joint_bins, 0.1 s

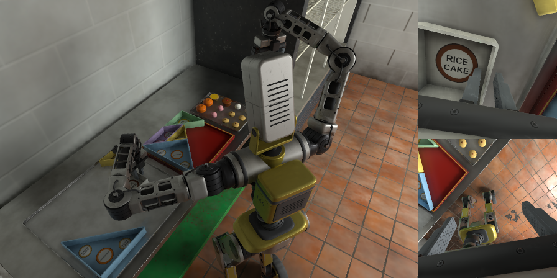R joints 164 22 -133 73 -28 109 -145, 363 -176 432, 0 0 -100, 0 -100 0, 110. L joints 63 85 -65 108 -93 89 54, 366 428 35, 0 0 -100, 53 -85 0, 22. Torso joints 418. Base. Camera -485 455 1031, 65 -28 -70, -41 -91 -1

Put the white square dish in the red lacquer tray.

128 128 128 128 128 128 128 255 128 128 128 128 128 128 128 51 128 128 128 128
